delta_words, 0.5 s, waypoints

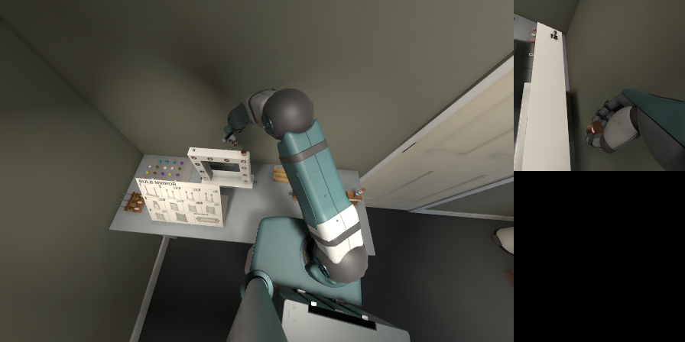R -115 709 541, 17 98 -11, -58 19 79, 19, tips 15 29 124, 22 63 126, 4 62 125. Base. Head 12 62. Camera 1028, 0 88 47, 100 0 0

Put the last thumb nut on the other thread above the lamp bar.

R left 138 up 52 near 29 tipaway 3 ccw 7 tipleft 5 close 15t503521494i499486495m500494497
